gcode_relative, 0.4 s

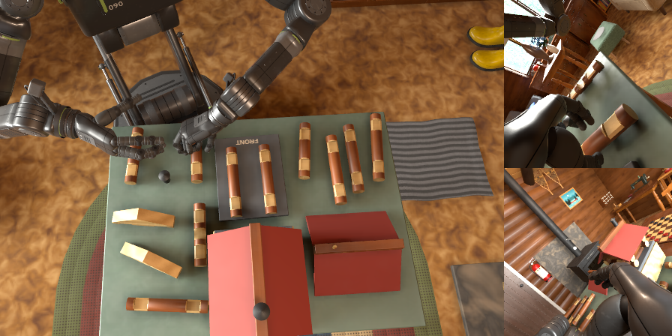R 438 -92 1079, -1 98 -18, 100 2 4, 96, tips 15 -12 123, 21 106 124, 4 106 125, -13 107 122, -28 104 102. L 423 -9 819, 24 -22 -95, 40 91 -11, 42, tips 15 -18 124, 24 -75 126, 6 -75 125, -10 -40 66, -22 -39 60. Base. Camera 890 -84 1850, -32 17 -93, 46 89 0

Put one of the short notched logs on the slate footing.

T2 G91 G1 X3.9 Y-3.0 Z-14.4 A0.0 B0.0 C0.0 S41.8
